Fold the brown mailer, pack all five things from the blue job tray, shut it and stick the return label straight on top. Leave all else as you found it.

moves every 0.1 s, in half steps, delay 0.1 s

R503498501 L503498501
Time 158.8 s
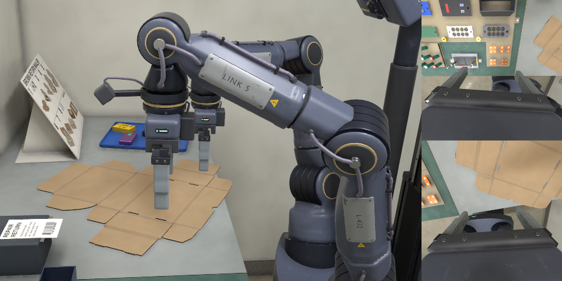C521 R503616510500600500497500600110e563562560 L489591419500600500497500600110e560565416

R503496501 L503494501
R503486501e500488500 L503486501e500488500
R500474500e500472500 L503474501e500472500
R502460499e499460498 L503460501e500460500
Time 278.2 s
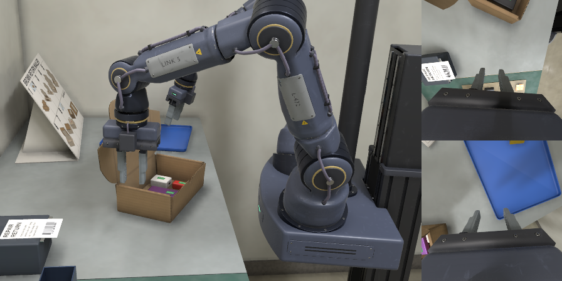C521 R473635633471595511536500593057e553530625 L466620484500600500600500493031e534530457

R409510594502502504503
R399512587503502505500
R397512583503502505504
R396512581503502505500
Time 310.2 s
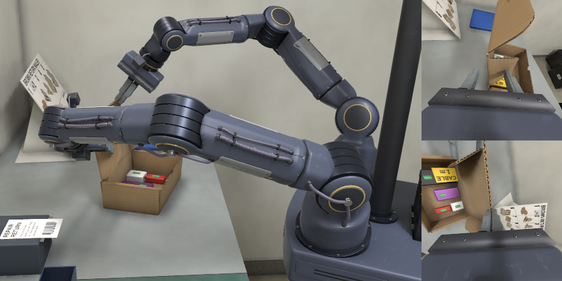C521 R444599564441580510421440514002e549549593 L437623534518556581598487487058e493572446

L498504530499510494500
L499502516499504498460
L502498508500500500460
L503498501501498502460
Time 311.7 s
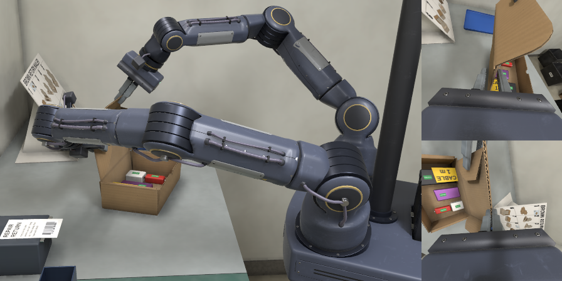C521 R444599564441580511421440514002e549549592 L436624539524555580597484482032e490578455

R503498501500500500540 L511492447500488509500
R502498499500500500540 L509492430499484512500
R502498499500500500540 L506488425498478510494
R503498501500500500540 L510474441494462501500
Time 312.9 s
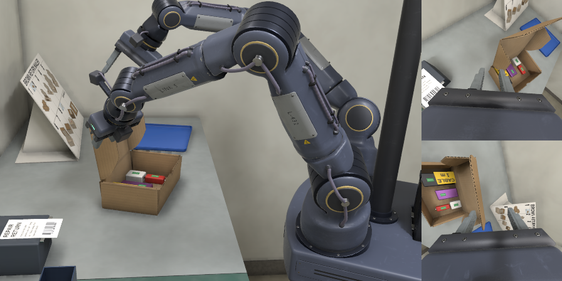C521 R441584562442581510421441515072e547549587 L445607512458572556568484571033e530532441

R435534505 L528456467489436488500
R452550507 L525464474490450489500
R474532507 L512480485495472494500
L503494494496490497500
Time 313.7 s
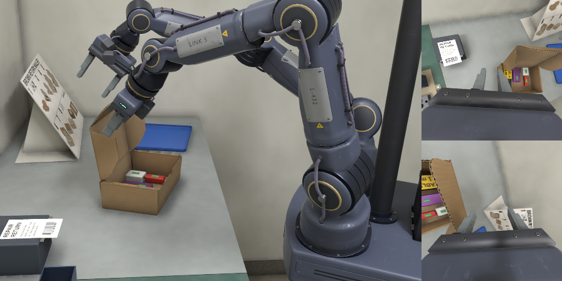C521 R427589563442581511420441515072e535559576 L450598504446580527528486595026e544523449

R525514492
R533516490500498500500
R538516487
R561516487499498494500e532476540
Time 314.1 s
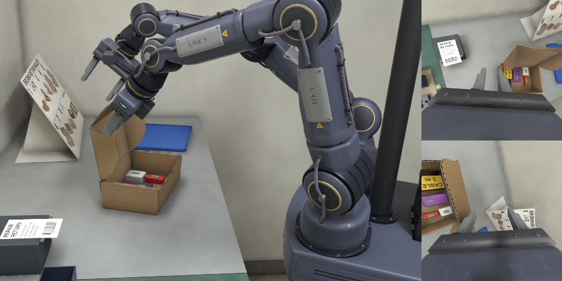C521 R430591561442581510421441514072e538556580 L450598505446580527528486595026e544523449

R583516486498500488500e540472542
R600528484495500473500
R604542484493500456500
R597556483492500450500
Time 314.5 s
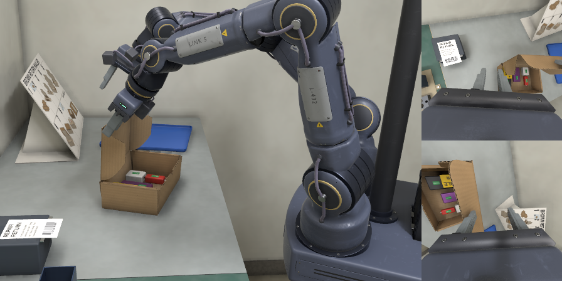C521 R446595558449586509416448515072e545550588 L450598505446580527528486595026e544523449

R589566485490500451500
R577574487491500453500
R561572491493498456500
R537548494497498472500
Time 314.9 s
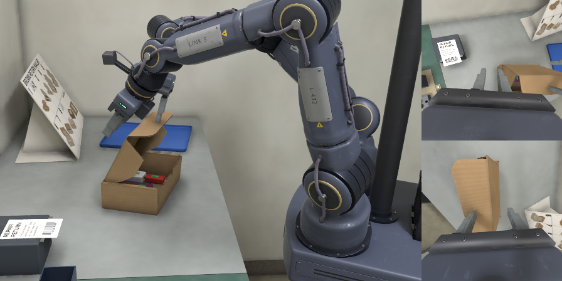C521 R463608555481598503403480517072e544553590 L450598505446580527528486595026e544523449

R515518499499500489500
hold
hold
R506532490498500492500e485524501
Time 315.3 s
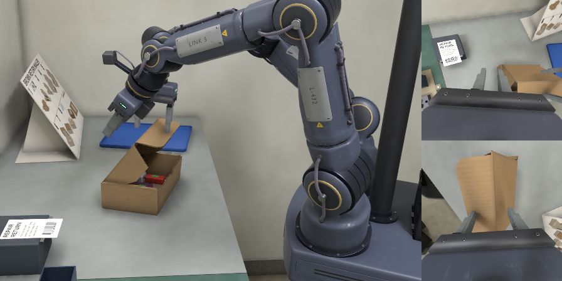C521 R468615554493600502402493517072e542556589 L450598504446580527528486595026e544523449

R513562482497502486500e474538498
R511570486
R505552493
R499540498
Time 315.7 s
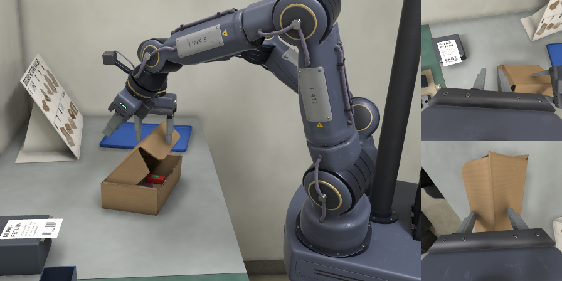C521 R470624552500600501402500518072e539561589 L450598505446580527528486595026e544523449

R497534499
R496530502
R496528502
R501528502500500500500
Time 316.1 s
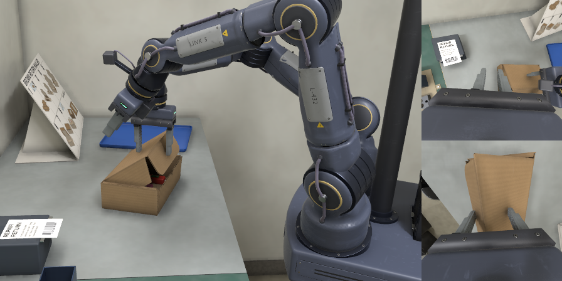C521 R469631552500600500402500518073e537563590 L451598505446580527528486595026e544523449

R505528502
R507522501
R509518500
R513520500
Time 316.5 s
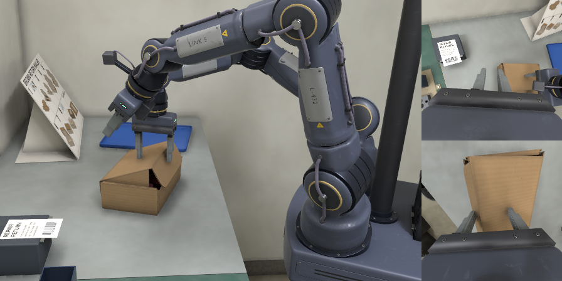C521 R470636552500600500402500518073e537564590 L450598504446580527528486595026e544523449

R517522498
R521522498
R521520498
R517518498
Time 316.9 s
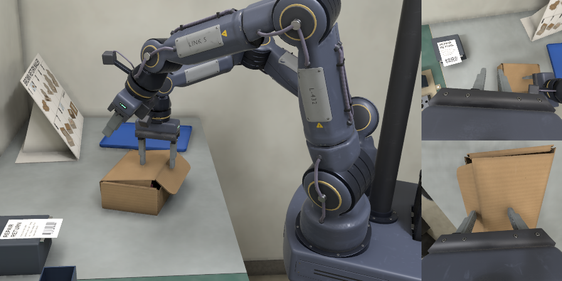C521 R473640551499600500402499518072e538564592 L450598504446580527528486595026e544523449

R512518498
R509516500
hold
hold
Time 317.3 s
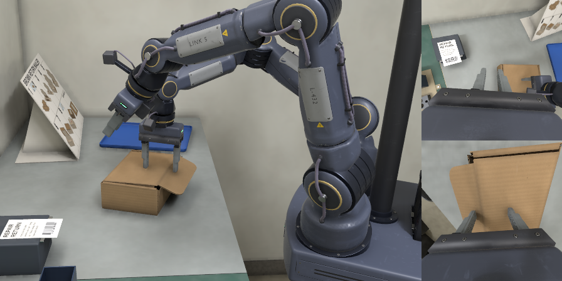C521 R474642551498600500402498518073e538564593 L451598505446580527528486595026e544523449

hold
R507492501
R507472501e500500500
R504452500
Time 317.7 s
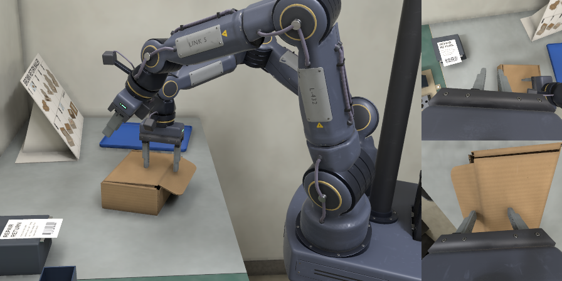C521 R475641551499600501402499518072e539564593 L450598505446580527528486595026e544523449

R504440500499500498503
R504432498
R508428498500500500538
R524428494
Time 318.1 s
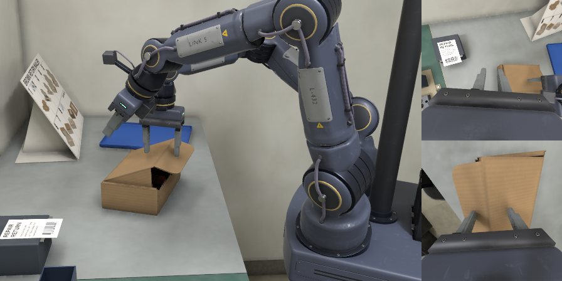C521 R475629551500600500402500518072e541560592 L450598505446580527528486595026e544523449

R537434494
R531460495
R515484499
hold
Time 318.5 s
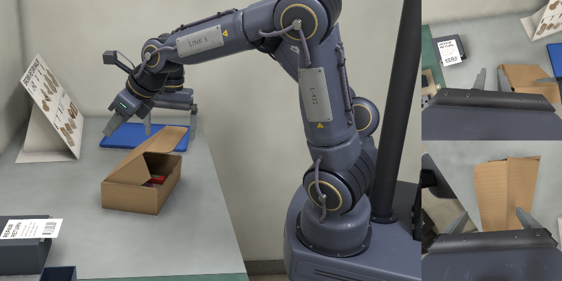C521 R481618550499600500402499518110e546553593 L451598504446580527528486595026e544523449

hold
hold
hold
R489516501
R477532503
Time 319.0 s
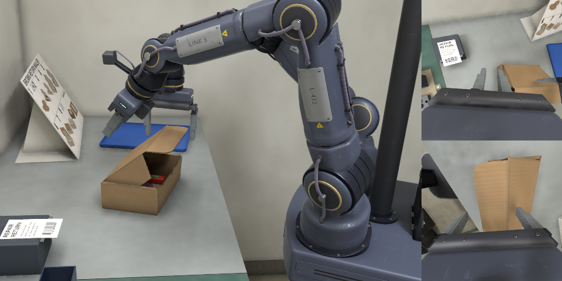C521 R480618550500600500402500518110e546553593 L450598505446580527528486595026e544523449

R471530504
R471516506e477526494
R478510505
R482514505500500504500
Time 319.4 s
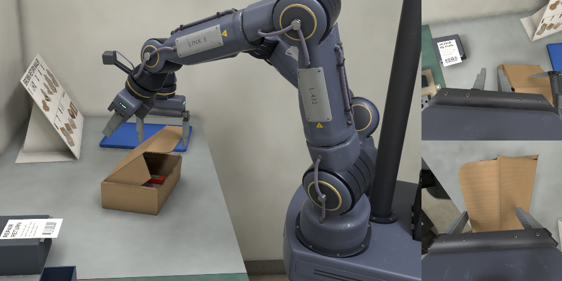C521 R475623551500600500402500518110e542557591 L450598505446580527528486595026e544523449

R484518504501500506500
R484522504502500508500
R482524505502500508500
R479524504502500508500
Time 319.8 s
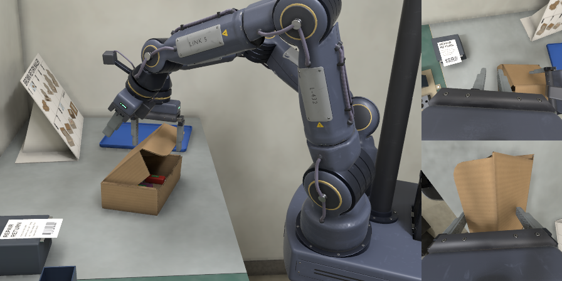C521 R471627551497600501402497518110e540560591 L450598504446580527528486595026e544523449

R479524504501500506500
R479526504501500506500
R480528506501500506500
R482526505501500506500
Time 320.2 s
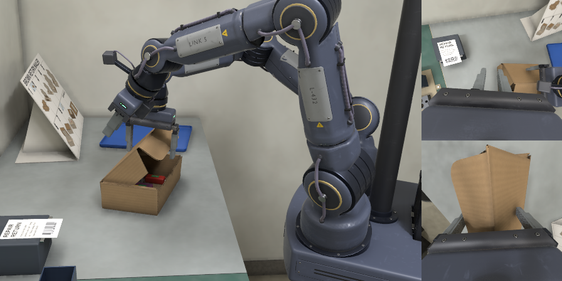C521 R466632552492600502402492518110e538562590 L450598505446580527528486595026e544523449

R490520503
R496510502
hold
hold
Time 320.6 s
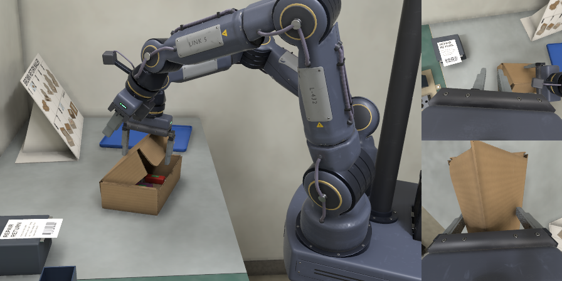C521 R464636553489599502402489518110e537564590 L450598505446580527528486595026e544523449

R495502503499500498500
R487504505500500496500
R479506504499498494500
R481504503499498494489
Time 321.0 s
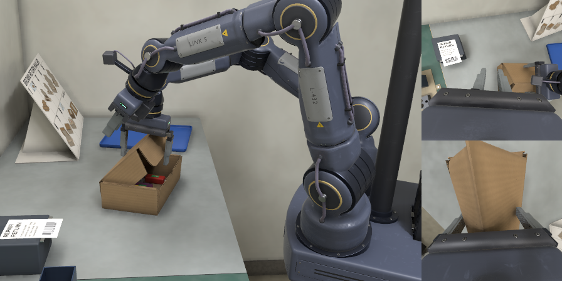C521 R462636553491600502402491518110e536565589 L450598504446580527528486595026e544523449

R494502501498500496500
R511498499498500496475
R523494497498500496500
R536492495499500494490
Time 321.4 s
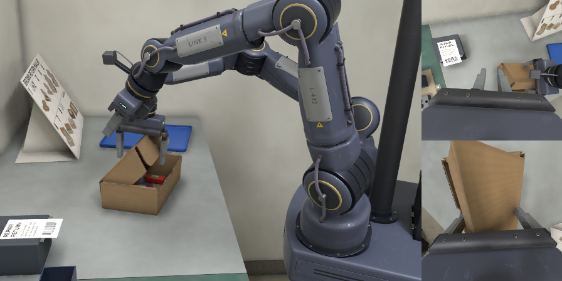C521 R460637553494600501402494517103e534568587 L450598505446580527528486595026e544523449

R542496494500500491490
R539496493499500489490
R527498495497500490490
R516500496499500494490
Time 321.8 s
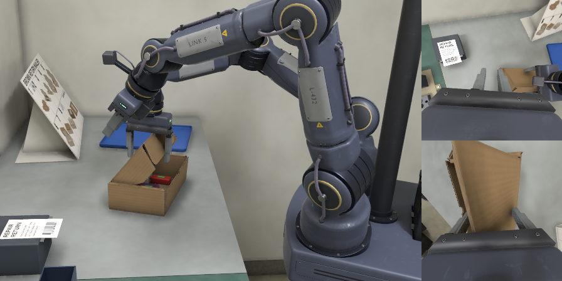C521 R466635553497600501402497518094e536565589 L450598504446580527528486595026e544523449

R511502499500500496490e495512503
R510504497498500496493e495512503
hold
hold
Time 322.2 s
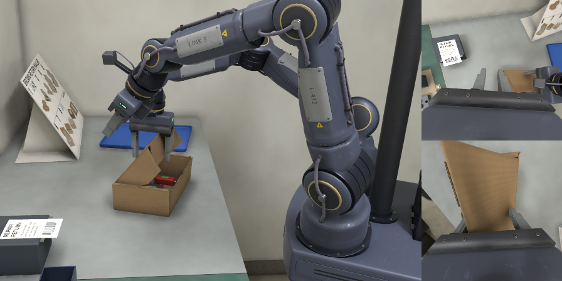C521 R468635552499600500402499518079e536565590 L450598505446580527528486595026e544523449

hold
hold
hold
R509500500502500504531
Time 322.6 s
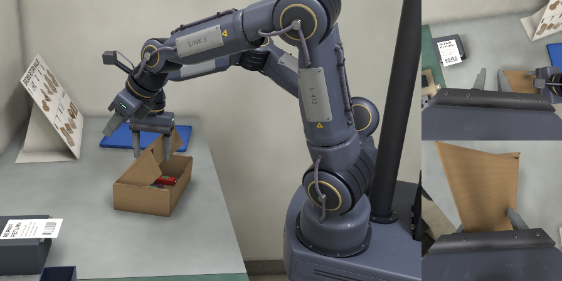C521 R468635552499600500402499518073e536565590 L450598505446580527528486595026e544523449

R513498500503500510537
R530486498503500514500
R545474495503500514500
R548462493502500512500
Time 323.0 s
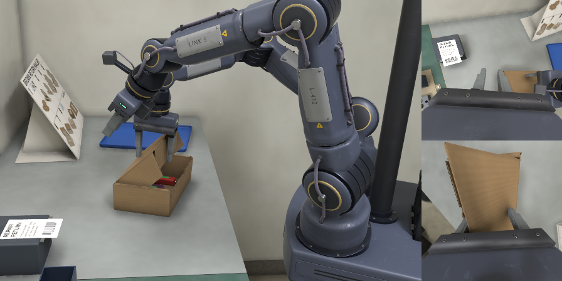C521 R471635552493600502402493518082e540561593 L450598504446580527528486595026e544523449

R545458492502500508511
R543454491501500502500
R540452490498500496482
R533452494496500488500
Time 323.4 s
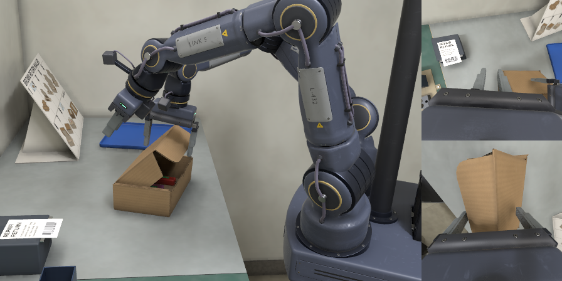C521 R480626550486599503403486518110e549552595 L450598505446580527528486595026e544523449

R525452496496500484473e499498498
R504464498498500483500
R488480502499500485500
R488492502497500490500
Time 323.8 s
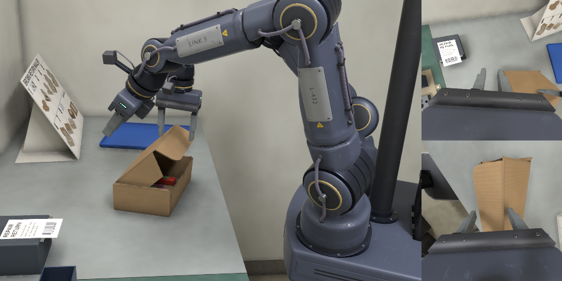C521 R484617549496600501402495518072e549551595 L450598505446580527528486595026e544523449

R496496502
hold
hold
R489516501
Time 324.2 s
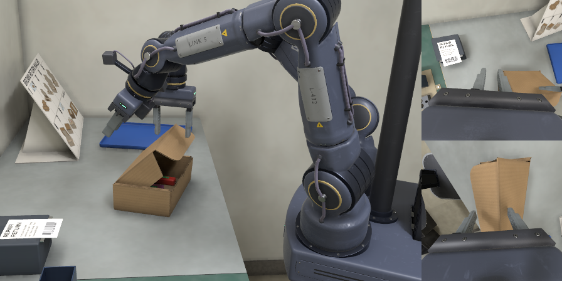C521 R482616550500600500402500518072e547552594 L450598505446580527528486595026e544523449

R478534505
R478538505
R484530504
R489522501
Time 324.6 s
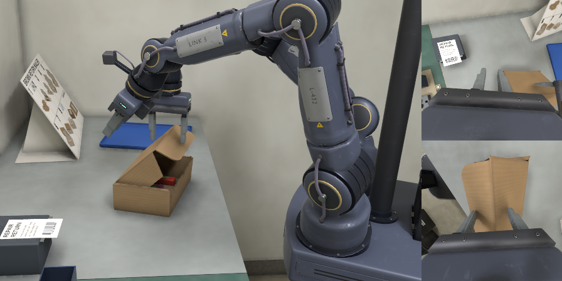C521 R479622550500600500402500519072e544555593 L450598505446580527528486595026e544523449

R488524502
R486524503
R484524504
R488522504501500502500
